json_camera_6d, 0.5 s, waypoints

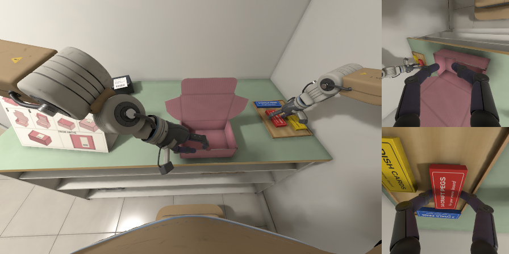R 459 -53 680, -4 33 94, -99 11 -8, 48, tips 0 -30 146, 0 35 146. L 21 65 387, 62 36 70, -78 37 50, 24, tips 0 21 146, 0 -20 147. Base. Head -2 51. Camera 523, 0 -63 -78
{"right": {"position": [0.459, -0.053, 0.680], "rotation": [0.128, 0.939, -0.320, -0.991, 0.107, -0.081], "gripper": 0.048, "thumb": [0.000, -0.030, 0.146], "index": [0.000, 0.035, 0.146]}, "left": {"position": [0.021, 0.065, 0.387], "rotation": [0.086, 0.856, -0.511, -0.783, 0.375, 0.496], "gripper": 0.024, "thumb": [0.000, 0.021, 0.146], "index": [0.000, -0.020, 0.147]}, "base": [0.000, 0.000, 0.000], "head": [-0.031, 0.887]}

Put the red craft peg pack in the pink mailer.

{"right": {"position": [0.457, -0.087, 0.635], "rotation": [0.130, 0.940, -0.316, -0.990, 0.106, -0.094], "gripper": 0.034, "thumb": [0.000, -0.014, 0.141], "index": [0.000, 0.009, 0.139]}, "left": {"position": [0.021, 0.065, 0.387], "rotation": [0.086, 0.856, -0.511, -0.783, 0.375, 0.496], "gripper": 0.025, "thumb": [0.000, 0.020, 0.146], "index": [0.000, -0.020, 0.146]}, "base": [0.000, 0.000, 0.000], "head": [-0.032, 0.887]}
